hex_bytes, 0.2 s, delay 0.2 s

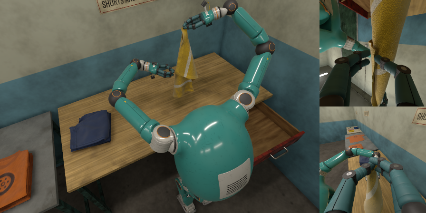R 105 432 962, -95 32 -8, -8 0 100, 0, tips 0 -2 145, 12 0 145, -12 9 148. L 22 696 933, 97 21 -14, 15 0 99, 9, tips 0 12 143, 12 -13 145, -12 -14 145. Base. Camera 1871, -6 73 68, 100 8 0

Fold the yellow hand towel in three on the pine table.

800800800800800800FFF800800800800800800800800800806801886800800800D86800800800800800800800800800800800800
